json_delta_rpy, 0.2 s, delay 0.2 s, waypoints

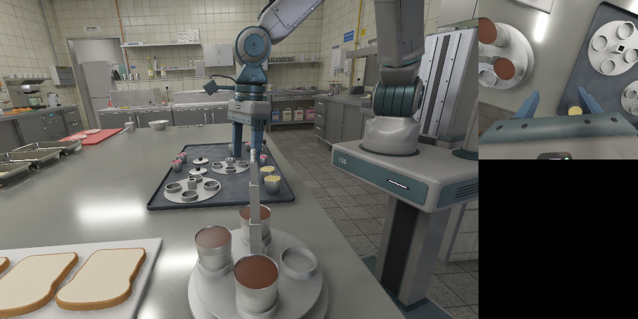R 559 45 1004, 11 3 -99, 15 -99 -1, 75. Camera 728 522 1170, -29 -90 -33, -95 32 -5

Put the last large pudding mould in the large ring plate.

{"arm": {"position": {"x": -22.7, "y": -97.9, "z": -10.0}, "rotation": {"roll": -0.2, "pitch": 1.1, "yaw": -3.5}}}
